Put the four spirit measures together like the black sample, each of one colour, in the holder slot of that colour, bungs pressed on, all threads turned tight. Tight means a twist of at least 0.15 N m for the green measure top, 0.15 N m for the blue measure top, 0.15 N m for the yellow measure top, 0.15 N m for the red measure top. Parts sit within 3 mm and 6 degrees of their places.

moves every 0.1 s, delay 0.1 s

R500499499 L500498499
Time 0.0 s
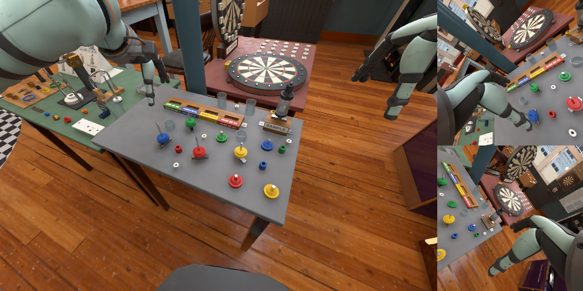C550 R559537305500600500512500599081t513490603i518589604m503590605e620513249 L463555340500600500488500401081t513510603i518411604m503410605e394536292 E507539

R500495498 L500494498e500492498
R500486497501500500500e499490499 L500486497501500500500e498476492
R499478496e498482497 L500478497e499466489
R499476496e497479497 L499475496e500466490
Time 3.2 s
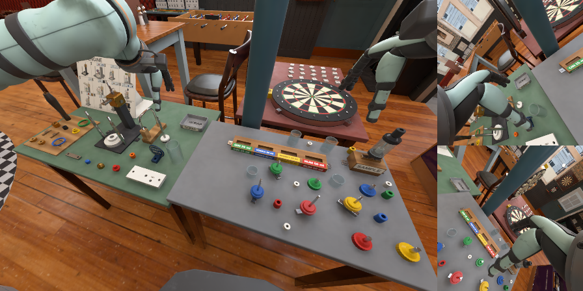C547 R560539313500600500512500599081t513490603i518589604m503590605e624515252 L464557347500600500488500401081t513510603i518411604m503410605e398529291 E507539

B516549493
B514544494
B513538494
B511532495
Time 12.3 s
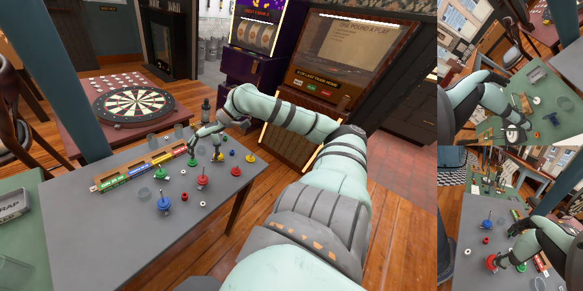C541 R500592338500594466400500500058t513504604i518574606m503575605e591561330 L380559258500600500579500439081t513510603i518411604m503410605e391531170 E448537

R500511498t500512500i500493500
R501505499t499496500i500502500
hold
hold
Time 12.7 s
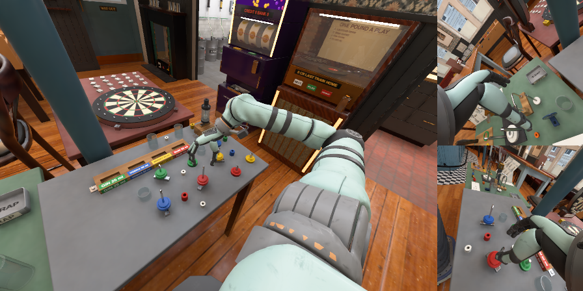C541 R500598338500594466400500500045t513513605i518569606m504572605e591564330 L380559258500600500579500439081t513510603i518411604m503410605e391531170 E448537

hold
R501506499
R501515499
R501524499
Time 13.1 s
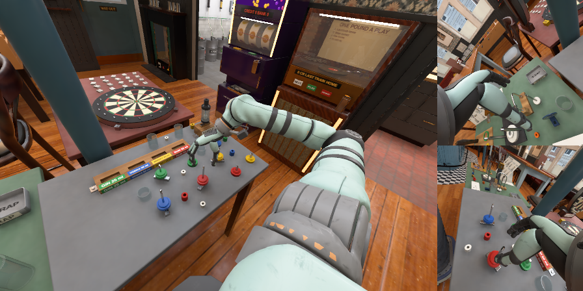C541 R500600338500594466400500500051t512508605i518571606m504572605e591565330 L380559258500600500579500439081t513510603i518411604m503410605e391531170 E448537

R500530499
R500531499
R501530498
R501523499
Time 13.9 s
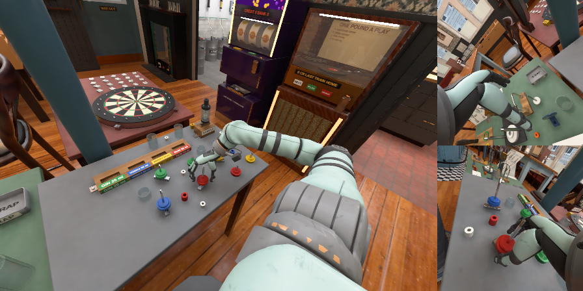C541 R500620338500594466400500500051t512508605i518571606m504572605e590576327 L380559258500600500579500439081t513510603i518411604m503410605e391531170 E448537

hold
Rt500503500i500496500m500495500
hold
Rt500504500m500495500
Rt500504500i500495500m500495500
Rt500504500i500495500m500495500
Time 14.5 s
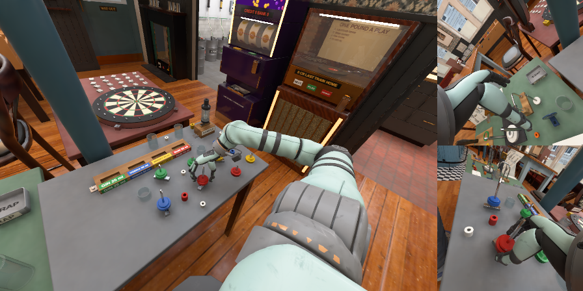C541 R500620338500594466400500500043t512511605i518568606m504567605e590576327 L380559258500600500579500439081t513510603i518411604m503410605e391531170 E448537

R501499499t500504500i500495500m500495500
Rt500499500i500494500m500499500
Rt500503499i500497499m500499499
Rt501511498i500493498m500497499
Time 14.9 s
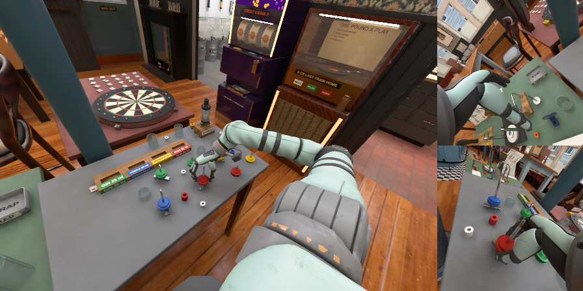C541 R500620338500594466400500500039t512512605i518563606m504563606e590576327 L380559258500600500579500439081t513510603i518411604m503410605e391531170 E448537

Rt501519496i500490497m500494498
Rt501515497i500492498m500496499
Rt501514498i500491499m500495499
R500499498i499491499
hold
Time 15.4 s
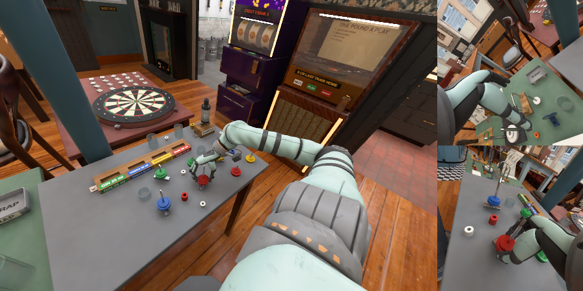C541 R500621338500594466400500500036t513514604i518562605m503563605e590576327 L380559258500600500579500439081t513510603i518411604m503410605e391531170 E448537

R500496499
R500491499
R499484502501501501500
R496477506501502501500
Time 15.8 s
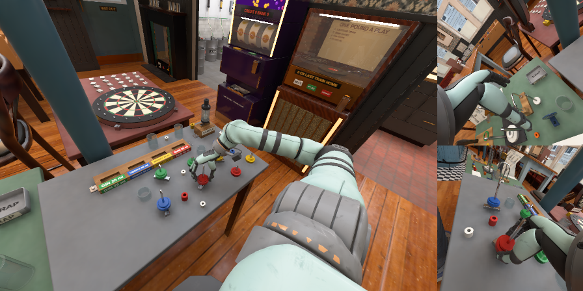C541 R500619338500594466400500500036t513514604i518562606m503563605e590575327 L380559258500600500579500439081t513510603i518411604m503410605e391531170 E448537

R490474515501505501500t501515497
R483476525502508502500t501517497i500489498m500494499
R478481533502510503500t502519496i500488497m500493498
R476487538503511503500i500487497
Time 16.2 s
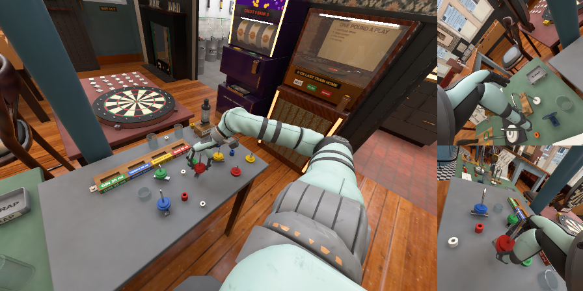C541 R495609345496595468400498508036t512514604i518562606m503563605e587570332 L380559258500600500579500439081t513510603i518411604m503410605e391531170 E448537

R474491541504512503500
R474495541504513503500t502520496i499488497e474508515
R474500540504513503500e473513513
R475504538504512503500e472514512
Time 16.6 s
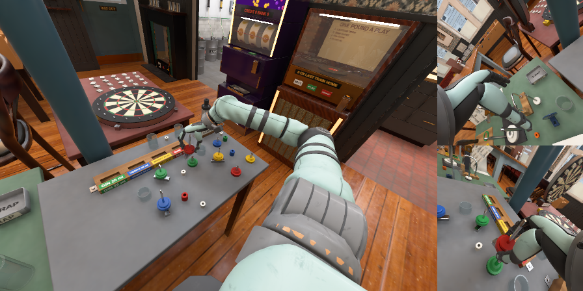C541 R483606363487595473403494525035t513514604i518562605m503562605e577570338 L380559258500600500579500439081t513510603i518411604m503410605e392531170 E448537

R477507534504511502500e474515509
R481510527504509502500
R487511518503507501500
R493511510502504501500
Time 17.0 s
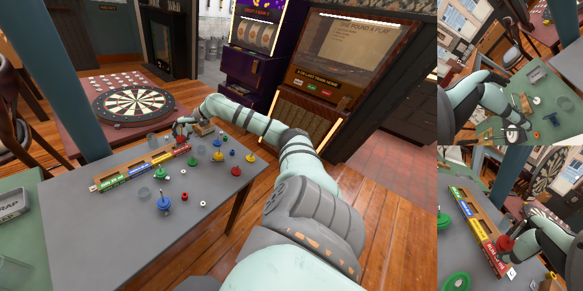C541 R473609379480596479409490539035t513514604i517562605m503562605e566576342 L380559257500600500579500439081t513510603i518411604m503410605e392531170 E448537

R497508504502502501500
R500503500
hold
hold
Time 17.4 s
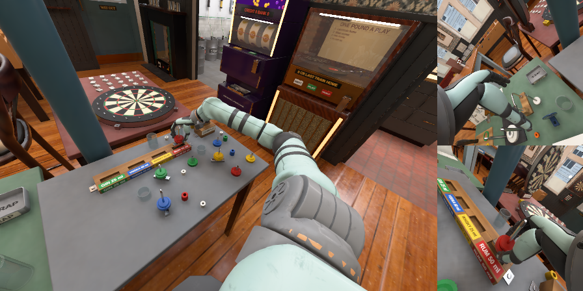C541 R471613382479596482410488543035t513514604i517562605m503562605e564579342 L381559257500600500579500439081t513510603i518411604m503410605e392531170 E448537

hold
R499499498
R498500497t501520496
R499501496
R500501495
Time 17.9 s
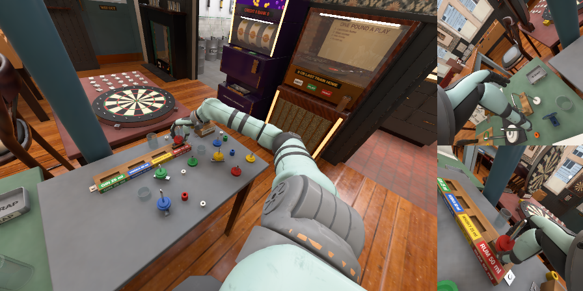C541 R471614382478596482410488543035t513514604i517562605m503562605e564579342 L380559257500600500579500439081t513510603i518411604m503410605e392531170 E448537

R500502495500500499500
R500502495
R500502496499500499500
R500502500496500499500
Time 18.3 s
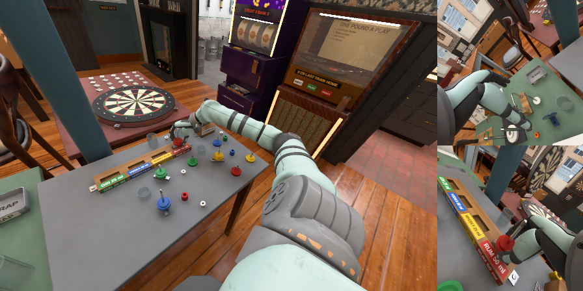C541 R470615380479596482410489543035t512514604i517562605m503562605e564580342 L380559257500600500579500439081t513510603i518411604m503410605e392531170 E448537

R499502503494500498500
R499502503494500497500
R499502502494500496500
R499501502495500497500
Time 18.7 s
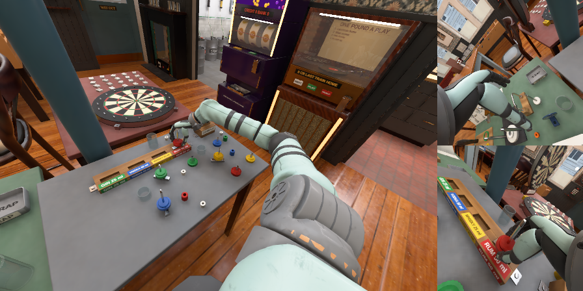C541 R470617381482595474410495543035t512514604i517562605m503562605e561580343 L380559257500600500579500439081t513510603i518411604m503410605e392531170 E448537

R500499500497500498500
hold
hold
Rt500516497i500490498m501495499
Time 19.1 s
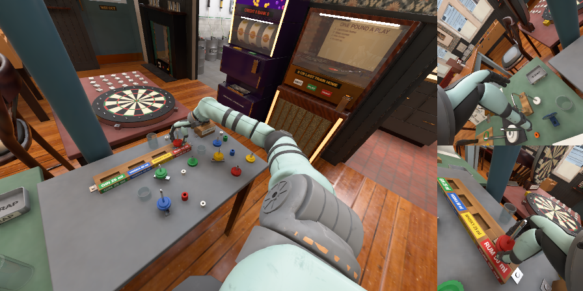C541 R470618381486594469410500543035t512514604i517562605m503562605e558580344 L381559257500600500579500439081t513510603i518411604m503410605e392531170 E448537

Rt500506499i500496499m500498499
Rt500499500i500501500m500501500
Rt500499500i500501500
Rt500498500i500502500m500502500
Rt500498500i500502500m500502500
Rt500495500i500506500m500505500
Rt500495500i500507500m500506500
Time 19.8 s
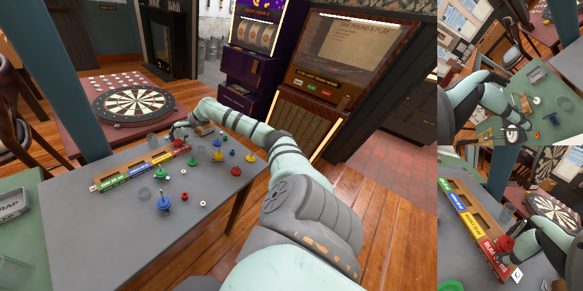C541 R470618381486594470410500543041t512511604i518564605m503565605e558580344 L380559257500600500579500439081t513510603i518411604m503410605e392531170 E448537

Rt500497500
Rm500503500
hold
hold
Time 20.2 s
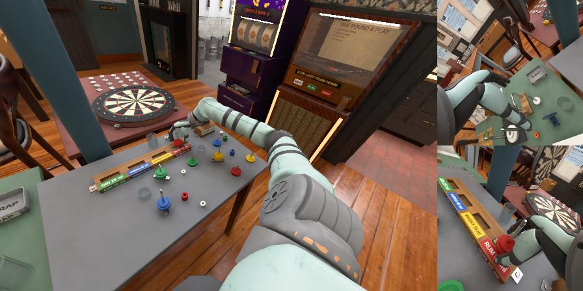C541 R470618381486594470410500543051t512507604i518571605m503570605e558580344 L380559257500600500579500439081t513510603i518411604m503410605e392531170 E448537

R500497499
R500493499
R501487499
R501478499
R502470499
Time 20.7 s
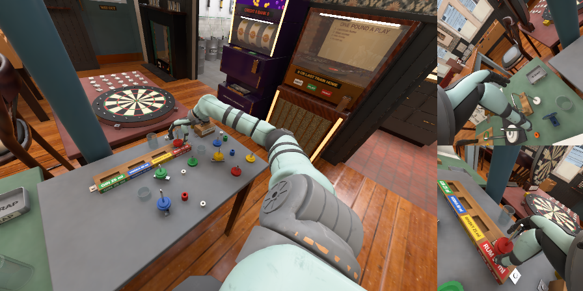C541 R470614381486594470410500543051t512507604i518571605m503571605e558578345 L381559257500600500579500439081t513510603i518411604m503410605e392531170 E448537

R505461497501499500500
R510455495502498499500
R517457493504497498500
R525462491505496498500
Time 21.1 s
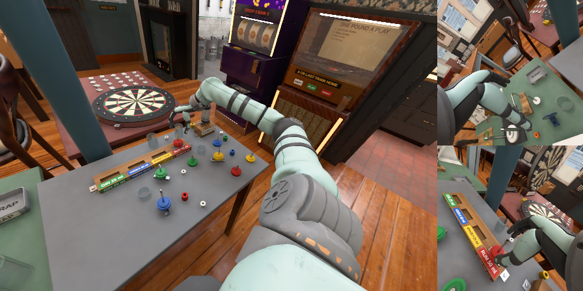C541 R473597380487595472409500542051t512507604i518571605m503571605e561569346 L381559257500600500579500439081t513510603i518411604m503410605e392531170 E448537

R534473489506494497500
R540484486507492497500
R544497484509491497500e536488481
R546507483509491496500e537506477
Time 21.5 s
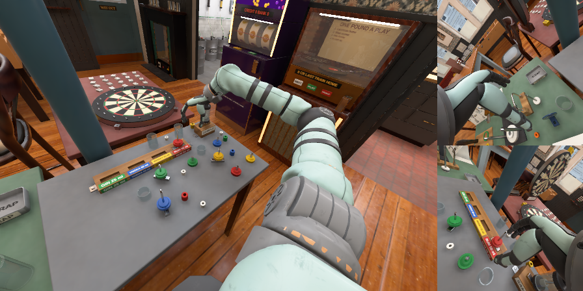C541 R488588376493598482406499533051t512507604i518571605m503571605e574557342 L380559257500600500579500439081t513510603i518411604m503410605e392531170 E448537

R545516483509492496500e533522476
R542522485508493497500
R535524488507494497500
R527524491505495497500
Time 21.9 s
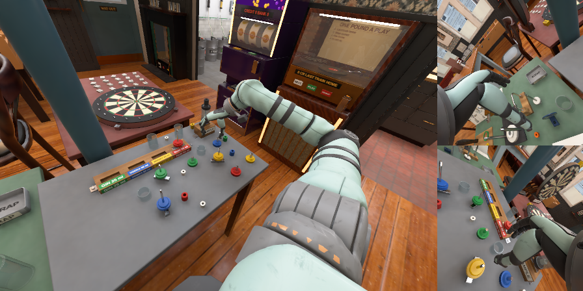C541 R507596370498600495402499522051t512507604i518571605m503571605e589565331 L380559258500600500579500439081t513510603i518411604m503410605e391531170 E448537

R517521494503497498500
R509516496502498499500
R504508497
hold
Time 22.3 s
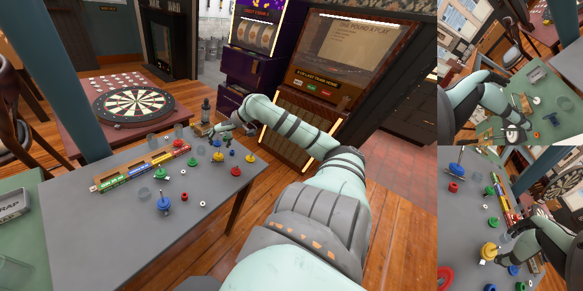C541 R513605368500600500402500517051t512507604i518571605m503571605e594573324 L380559258500600500579500439081t513510603i518411604m503410605e391531170 E448537

R501499499
hold
hold
R501503498
R501509498
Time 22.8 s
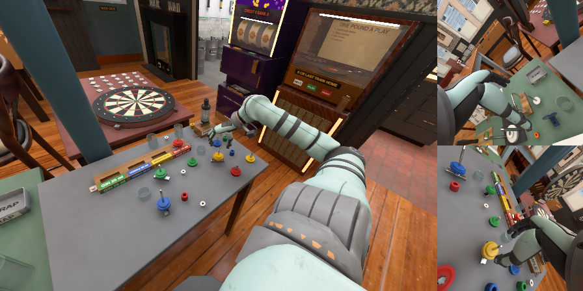C541 R513605368500600500402500517051t512507604i518571605m503571605e594574324 L380559258500600500579500439081t513510603i518411604m503410605e391531170 E448537

R501516499
R501520499
R501521499
R500519499500500500500
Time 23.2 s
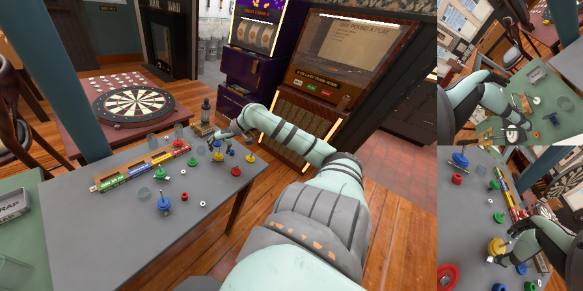C541 R514614368500600500402500517051t512507604i518571605m503571605e594578322 L380559258500600500579500439081t513510603i518411604m503410605e391531170 E448537

R500514498
R500510498
R501505499
R501500499
